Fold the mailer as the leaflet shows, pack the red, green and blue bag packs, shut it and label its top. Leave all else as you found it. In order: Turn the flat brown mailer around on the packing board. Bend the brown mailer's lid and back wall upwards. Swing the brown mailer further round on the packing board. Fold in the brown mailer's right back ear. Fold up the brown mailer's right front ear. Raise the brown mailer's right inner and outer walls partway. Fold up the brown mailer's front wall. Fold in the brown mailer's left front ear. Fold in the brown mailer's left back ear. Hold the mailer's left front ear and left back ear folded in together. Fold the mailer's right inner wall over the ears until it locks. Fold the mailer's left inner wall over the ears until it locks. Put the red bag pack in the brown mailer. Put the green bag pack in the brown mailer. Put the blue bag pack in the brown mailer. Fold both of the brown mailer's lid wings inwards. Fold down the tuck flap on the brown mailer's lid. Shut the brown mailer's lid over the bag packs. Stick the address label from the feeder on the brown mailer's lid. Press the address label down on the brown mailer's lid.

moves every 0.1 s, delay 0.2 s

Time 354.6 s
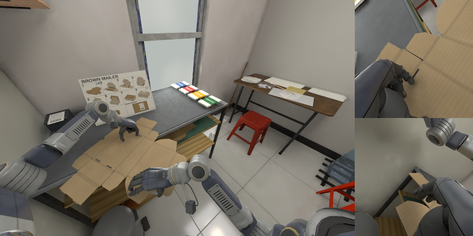C538 R474624297456590499410456498094t515491624i521599626m504601626r487602622l472601604e567634258 L433624367489599490425485435041t515492624i515415625m506456574r490460566l479461560e394578285

R529501527500513499500 Li500499500
R528500527500513500500t499500500 Li499499500
R527500528501513500500
R526500529501513499500 Li499498500
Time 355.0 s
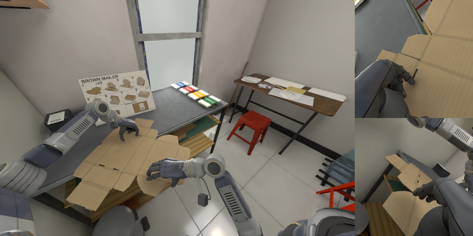C538 R487624308457590507412456516093t515492624i521599626m504601626r487602622l472601604e564635250 L433624367489599490425485435041t515492624i516416625m506456574r490460566l479461560e394578285

R524500530500513499500
R522500529500512500500
R519500526500510500500
R515500521501507500500
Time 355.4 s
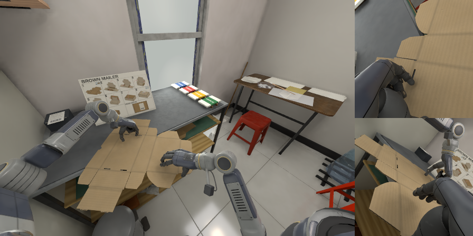C538 R498624322459590516416456533093t515492624i521599626m504601626r487602622l472601604e566635251 L433624367489599490425485435041t515492624i515415625m506456574r490460566l479461560e394578285

R510500516501505500500t492502500 Li500498500
R506500511t489506501
Rt487508502
Rt486511502
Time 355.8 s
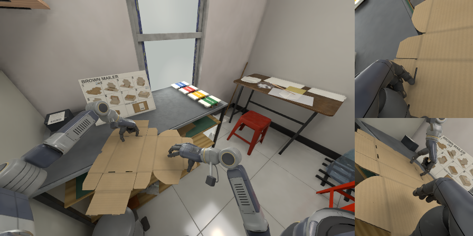C538 R504624329461590519420457542096t524486622i521599626m504601626r487602622l472601604e568635254 L434624367489599490425485436041t515492624i516415625m506456574r490460566l479461560e394578286

Rt485513503 Li498497500
Rt483515503
Rt482517503
R499498503t481518503 Li498498500
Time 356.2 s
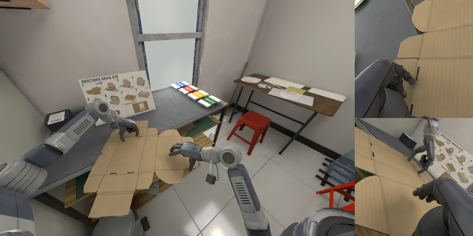C538 R504624330461590519420457543096t522485622i521599626m504601626r487602622l472601604e568634254 L433624367489599490425485436041t515492624i516415625m506456574r490460566l479461560e394578286

R499496503t480520503e508497505
R499493502t480521503e509497507
R499492502t480523503e508497507
R498492503t481524503
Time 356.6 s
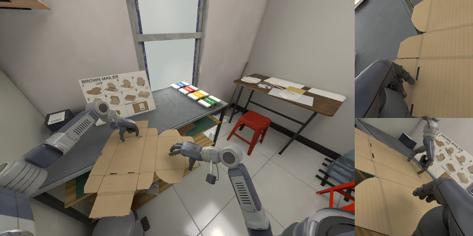C538 R504623330462590519421457543096t519486622i521599626m504601626r487602622l472601604e569634255 L433624367489599490425485436041t515492624i515415626m506456574r490460566l479461560e394578286

R498492503t481525502
R498494503t482525502
Rt483526502
hold
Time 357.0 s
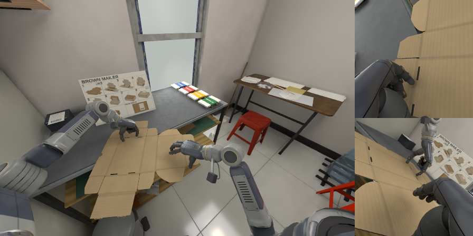C538 R504619329462590519421457543094t514491624i521599626m504601626r487602622l472601604e571633258 L433624367489599490425485436041t515492624i515415626m506456574r490460566l479461560e394578286

Rt488517500
Rt490515500 Li499497499
Rt491513500
R498500503t492511500
R498498501t492510500
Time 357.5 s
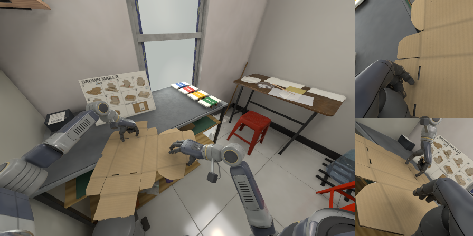C538 R504619329462590520420457543086t510499625i521599626m504601626r487602622l472601604e572633258 L433624367489599490425485436041t515492624i515415625m506456574r490460566l479461560e394578286

R499495500t493508500
R498491499t494506500
R498489499t496504500 Li499497501
R499488499t497502500
